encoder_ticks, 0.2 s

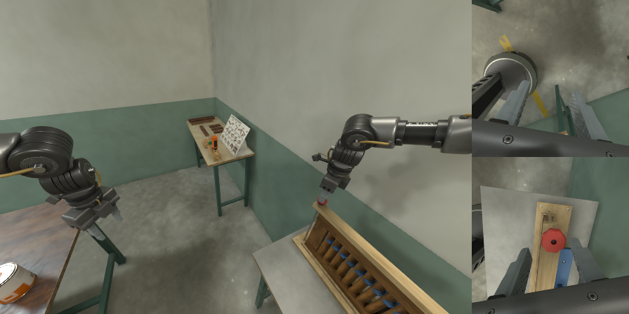R joints 118 48 -128 102 -68 12 102, 526 -402 365, 6 -1 -100, 63 -78 4, 51. L joints 119 49 -121 118 -74 12 -133, 460 351 383, 0 0 -100, 94 -33 0, 54. Torso joints 942. Base. Camera 138 -9 837, 82 -9 -56, -11 -99 0
3390,2593,589,3206,1271,2180,3207,51,3401,2606,673,3392,1204,2188,529,54,942,0,0,2048

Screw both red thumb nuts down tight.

3401,2590,586,3225,1270,2187,2901,51,3402,2606,673,3392,1204,2189,530,54,942,0,0,2048
